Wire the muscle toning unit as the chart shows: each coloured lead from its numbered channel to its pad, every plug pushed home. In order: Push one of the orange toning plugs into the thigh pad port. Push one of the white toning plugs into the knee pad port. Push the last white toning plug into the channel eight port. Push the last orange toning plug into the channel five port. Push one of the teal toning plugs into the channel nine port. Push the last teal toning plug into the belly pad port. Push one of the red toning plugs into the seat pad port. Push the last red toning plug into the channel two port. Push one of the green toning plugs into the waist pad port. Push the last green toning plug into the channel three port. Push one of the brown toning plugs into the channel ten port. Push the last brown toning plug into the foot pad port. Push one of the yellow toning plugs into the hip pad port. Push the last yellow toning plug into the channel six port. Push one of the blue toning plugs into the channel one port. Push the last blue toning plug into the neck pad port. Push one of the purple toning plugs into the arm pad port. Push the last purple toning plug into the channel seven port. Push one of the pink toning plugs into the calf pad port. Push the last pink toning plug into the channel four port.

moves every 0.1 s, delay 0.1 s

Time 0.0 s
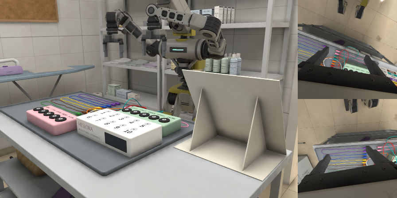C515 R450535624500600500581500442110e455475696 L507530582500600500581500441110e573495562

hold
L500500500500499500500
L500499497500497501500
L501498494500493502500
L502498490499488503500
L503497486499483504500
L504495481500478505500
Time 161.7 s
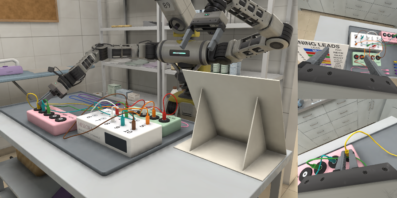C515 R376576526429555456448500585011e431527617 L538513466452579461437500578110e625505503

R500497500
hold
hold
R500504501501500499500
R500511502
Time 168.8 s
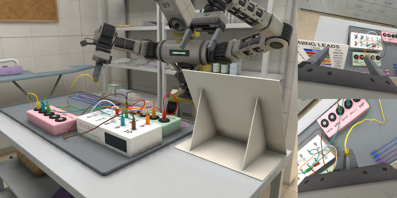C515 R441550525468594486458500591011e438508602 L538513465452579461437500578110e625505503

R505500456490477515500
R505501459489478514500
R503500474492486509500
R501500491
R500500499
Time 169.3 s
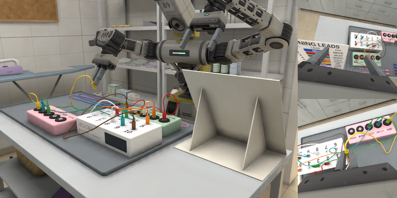C515 R443550506458581460430499572011e442508596 L538513465452579461437500578110e625505503

R500501500500500499500
hold
hold
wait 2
R501500492498496503500
R501500483495491505500
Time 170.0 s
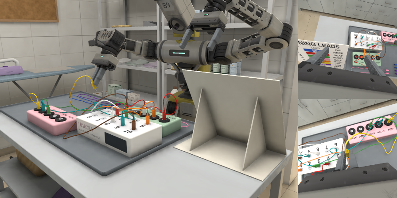C515 R443550506458581459430500571011e441508596 L538513465452579461437500578110e625505503

R503500473491486507500
R503500466488482509500
R503502464486480510500
R503505467486481508500
R502508477488485506500
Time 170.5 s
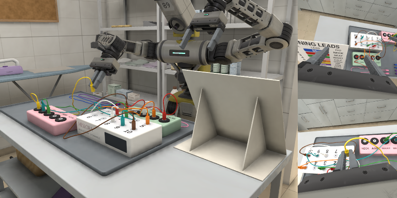C515 R445551494461570440416500554011e441513595 L538513465452579461437500578110e625505503

R501511488491489504500
R501517496
R501522500499498500500
R505520503
R507516505e499505501
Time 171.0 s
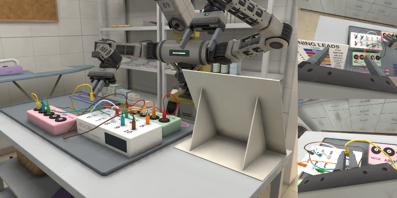C515 R446558485470556423407500536011e439521596 L538513465452579461437500578110e625505503

R505518504e500505499
R502520501
R501515500
hold
hold
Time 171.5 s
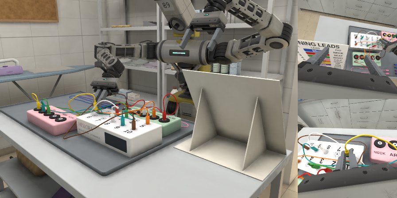C515 R448567487471556423407500536011e439525596 L538513465452579461437500578110e625505503

hold
hold
R498501499
R496502499
R497504499
R499505500
